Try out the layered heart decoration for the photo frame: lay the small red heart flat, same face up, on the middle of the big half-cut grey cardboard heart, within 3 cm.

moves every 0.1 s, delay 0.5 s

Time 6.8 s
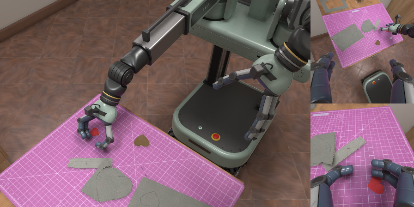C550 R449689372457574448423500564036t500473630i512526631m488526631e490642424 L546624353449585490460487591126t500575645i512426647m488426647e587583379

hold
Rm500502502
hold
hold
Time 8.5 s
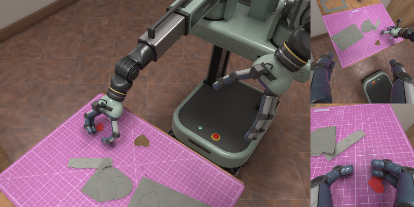C550 R454690378457574448423500564037t500473630i512526631m488527631e494643429 L546624353449585490460487591126t500575645i512426647m488426647e587583379

R500490502506513489500
R499490504506515487500
R499491506507517486500
R499493508507517486500
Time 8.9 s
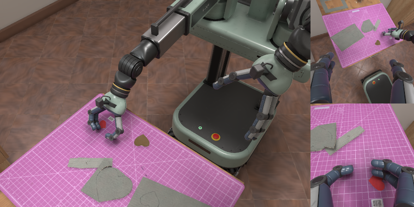C550 R456690381458575449424500565037t500473630i512526631m488527631e497642432 L546624353449585490460487591126t500575645i512426647m488426647e587583379

R499494509507517486500
R499496509507517486500
R499497510508517485500
R499499510508518485500
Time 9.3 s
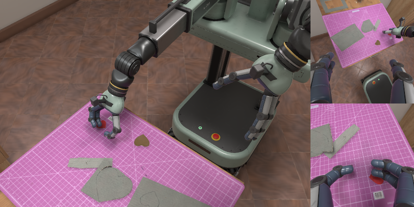C550 R456687382461583460434505575036t500473630i512526631m488526631e495636427 L546624353449585490460487591126t500575645i512426647m488426647e587583379

R499499510508518485500
R499501509508517486500
R499502509507517486500
R499503509507517486500
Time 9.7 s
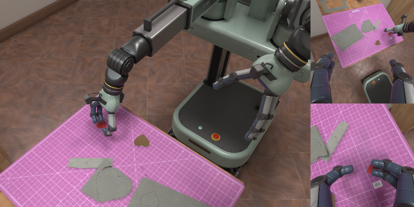C550 R456686385469591473451508587036t500473630i512526631m488526631e491631422 L546624353449585490460487591126t500575645i512426647m488426647e587583379

R499504509507516486500
R499504507507515487500
R499504506506513488500
R499504504505511490500
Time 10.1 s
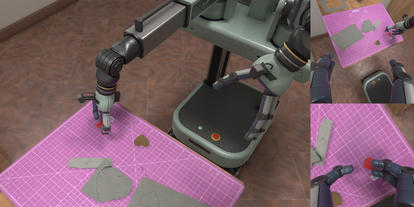C550 R456686388480597486469507595036t500473630i512526631m488526631e484628417 L546624353449585490460487591126t500575645i512426647m488426647e587583379

hold
R499501501502504497500
hold
hold
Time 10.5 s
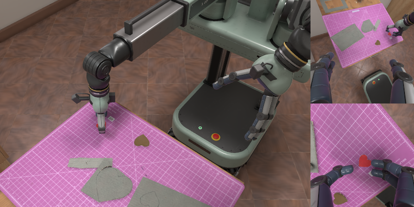C550 R456688391493600496487503599036t500473630i512526631m488526631e477627413 L546624353449585490460487591126t500575645i512426647m488426647e587583379

hold
R500500500500501500500
R500501501500504500500
R500503501500508500500
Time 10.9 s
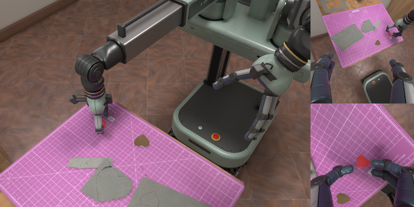C550 R456689392500600500495500600036t500473630i512526631m488526631e472628411 L546624353449585490460487591126t500575645i512426647m488426647e587583379

R499504501500510500500
R499505501500512500500
R499505501500512500500
R499505501500512500500
R499505501500509500500
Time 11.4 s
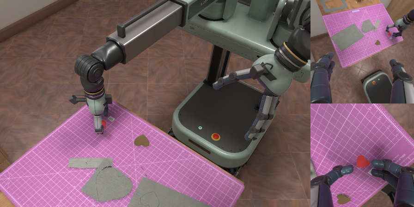C550 R456689392500600500497500600036t500473630i512526631m488526631e472628411 L546624353449585490460487591126t500575645i512426647m488426647e587583379

R499505500
R500505500
R500505500
R500505500
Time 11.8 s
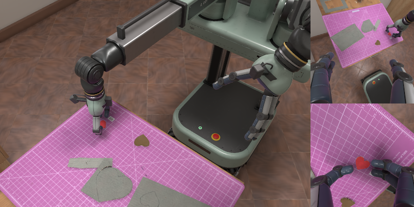C550 R456691392500600500509500600036t500473630i512526631m488526631e472630411 L546624353449585490460487591126t500575645i512426647m488426647e587583379

R500506500
R500499500
hold
hold
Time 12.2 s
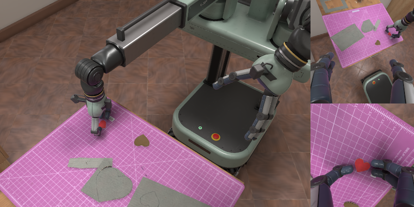C550 R455692392500600500516500599036t500473630i512526631m488526631e471631411 L546624353449585490460487591126t500575645i512426647m488426647e587583379

hold
Rt500499500
hold
hold
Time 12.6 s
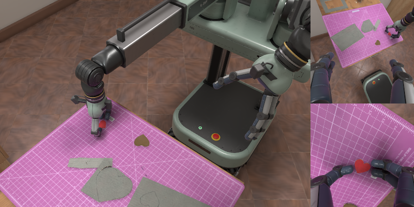C550 R455693392500600500517500599036t500473629i512526630m488526630e471632411 L547624353449585490460487591126t500575645i512426647m488426647e587583379

R500500500
hold
R500501500
hold
Rt500501500
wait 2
Rt500505500i500495500m500495500
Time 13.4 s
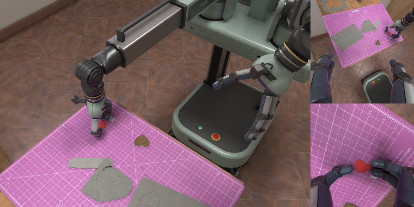C550 R455693392500600500517500599037t500472629i512526630m488526630e471632411 L546624353449585490460487591126t500575645i512426647m488426647e587583379

hold
hold
Rt500503500i500495500m500496500
Ri500496500m500496500
Rt500497500i500496500m500496500
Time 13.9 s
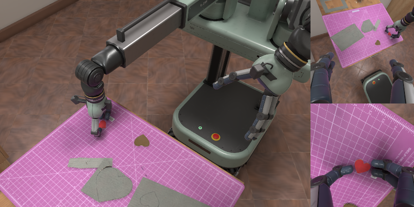C550 R455693392500600500517500599036t500473629i512526630m488526630e471632411 L547624353449585490460487591126t500575645i512426647m488426647e587583379

Ri500496500m500496500
Ri500496500m500496500
Ri500496501m500496501
Ri500496501m500496501
